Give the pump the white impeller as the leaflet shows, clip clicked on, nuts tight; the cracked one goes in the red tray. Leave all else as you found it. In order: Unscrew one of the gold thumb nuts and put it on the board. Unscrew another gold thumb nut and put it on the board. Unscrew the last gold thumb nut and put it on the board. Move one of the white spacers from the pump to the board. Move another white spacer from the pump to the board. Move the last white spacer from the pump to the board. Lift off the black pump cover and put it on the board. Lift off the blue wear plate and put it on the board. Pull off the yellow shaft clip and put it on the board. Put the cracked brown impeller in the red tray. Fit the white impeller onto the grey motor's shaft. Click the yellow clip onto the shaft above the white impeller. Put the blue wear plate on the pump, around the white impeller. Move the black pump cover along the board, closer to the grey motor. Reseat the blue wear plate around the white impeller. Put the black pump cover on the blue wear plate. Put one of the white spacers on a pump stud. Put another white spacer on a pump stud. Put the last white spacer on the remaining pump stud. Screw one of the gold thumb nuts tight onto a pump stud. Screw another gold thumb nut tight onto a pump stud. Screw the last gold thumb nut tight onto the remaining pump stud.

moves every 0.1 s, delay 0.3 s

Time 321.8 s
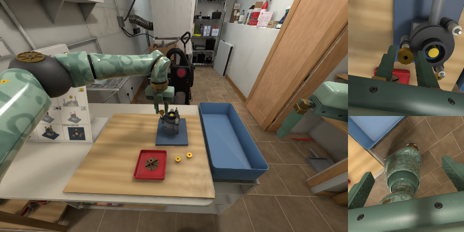C541 R579553293500600500588501453110e631514244 L487585359500600500600500497031e430523316

L500499499501439500500
L500499499501439499500
L500500499500439499500
L500500500500440499500
L500500500500441500500
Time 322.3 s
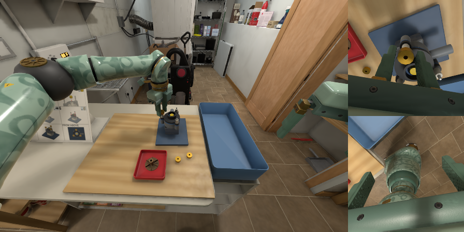C541 R579553293500600500588501453110e631514244 L487585359500600500546500589031e430526316

L500500499500448500500
L500499499500460500487
L500499500501477500500
hold
hold
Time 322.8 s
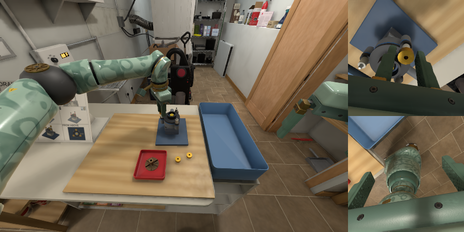C541 R579553293500600500588501453110e631514244 L487585359500600500439500579031e430529317

L500500499500503500495
L500500499500516500500
L500500499500531500500
L500500499500546500500
L500500499500556501500
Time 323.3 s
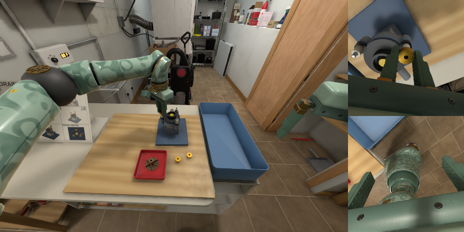C541 R579553293500600500588501453110e631514244 L487585360500600500430500571022e430530317

L500500499499560501500
L500500500499561501500
L500500500500561501500
L500500500500561501500
L500500500500561501500
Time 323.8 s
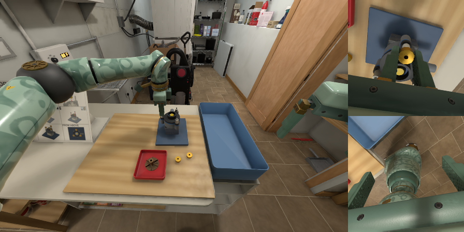C541 R579553293500600500588501453110e631514244 L487585359500600500506500600022e430527317

L500499500500561501500
L500499500500561501500
L500499500500561501500
L500499500500561501500
L500499500500561501500
